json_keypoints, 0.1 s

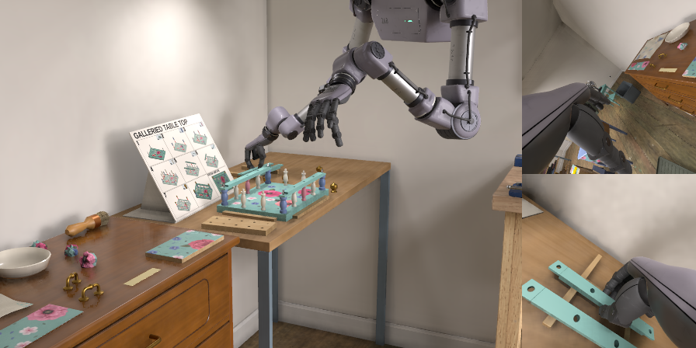R 254 -670 29, -1 2 -100, 58 -81 -2, 14, tips 15 31 124, 22 60 125, 5 60 125, -12 41 58, -27 37 54. L 466 288 316, 12 34 -93, -88 -40 -26, 96, tips 15 12 123, 26 -105 124, 5 -106 125, -16 -106 122, -40 -102 103. Base. Camera 1209 1685 604, -37 -90 -23, -92 39 -1
{"right": {"points": [255.0, -672.1, 148.6, 243.9, -656.4, 29.0, 263.7, -684.0, 28.3], "thumb": [14.7, 31.0, 124.2], "index": [21.6, 60.0, 125.3], "middle": [5.0, 60.1, 124.8], "ring": [-11.5, 40.8, 57.9], "little": [-26.9, 36.6, 54.3]}, "left": {"points": [451.2, 247.5, 427.6, 414.6, 264.4, 300.6, 516.5, 311.2, 330.5], "thumb": [15.0, 12.0, 123.1], "index": [25.9, -105.4, 124.4], "middle": [5.0, -106.2, 125.3], "ring": [-16.1, -106.3, 121.7], "little": [-39.7, -102.0, 103.2]}, "base": [0.0, 0.0, 0.000]}

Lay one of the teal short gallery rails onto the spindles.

{"right": {"points": [255.5, -671.2, 169.6, 248.0, -661.4, 49.8, 260.4, -677.1, 49.4], "thumb": [18.8, 60.6, 111.9], "index": [20.6, 42.3, 118.4], "middle": [5.0, 47.0, 118.3], "ring": [-11.4, 40.9, 57.8], "little": [-27.1, 36.5, 54.4]}, "left": {"points": [451.2, 247.6, 427.7, 414.6, 264.5, 300.6, 516.5, 311.3, 330.5]}}
